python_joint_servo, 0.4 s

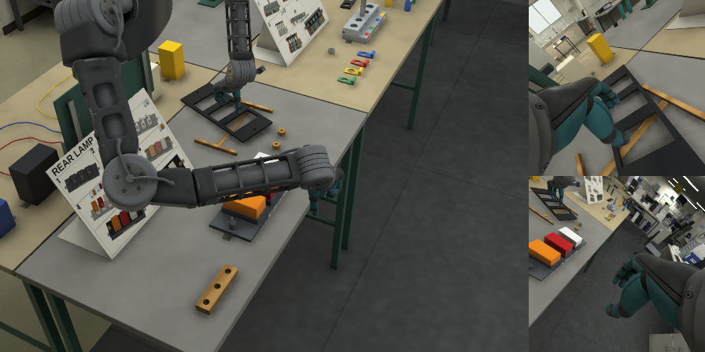R joints 27 44 -39 92 -101 64 126, 503 -211 291, 0 0 -100, 26 97 0, 44, tips 15 17 124, 24 75 125, 6 77 125, -10 40 66. L joints 25 62 -100 98 46 -71 -154, 119 418 69, 5 4 -100, 81 -59 2, 63, tips 15 -8 124, 24 -85 125, 6 -86 126, -10 -40 66. Torso joints 650. Base. Camera 587 -1222 1280, -15 73 -67, 98 20 0
right.servo_j([0.463, 0.775, -0.681, 1.604, -1.756, 1.125, 2.201])
right.gripper.move(0.044)
right.move_thumb(0.015, 0.017, 0.124)
right.move_index(0.024, 0.075, 0.125)
right.move_middle(0.006, 0.077, 0.125)
right.move_ring(-0.010, 0.040, 0.066)
left.servo_j([0.438, 1.075, -1.738, 1.715, 0.810, -1.242, -2.680])
left.gripper.move(0.063)
left.move_thumb(0.015, -0.008, 0.124)
left.move_index(0.024, -0.085, 0.125)
left.move_middle(0.006, -0.086, 0.126)
left.move_ring(-0.010, -0.040, 0.066)
torso.move(0.650)
base.move(0.000, 0.000, 0.000)

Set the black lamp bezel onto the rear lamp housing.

right.servo_j([0.462, 0.774, -0.681, 1.601, -1.756, 1.124, 2.199])
right.move_thumb(0.015, 0.016, 0.124)
left.servo_j([0.430, 1.001, -1.768, 1.562, 0.814, -1.158, -2.688])
left.gripper.move(0.047)
left.move_thumb(0.015, -0.013, 0.124)
left.move_index(0.024, -0.081, 0.125)
left.move_middle(0.006, -0.081, 0.125)
left.move_ring(-0.009, -0.040, 0.066)
torso.move(0.651)
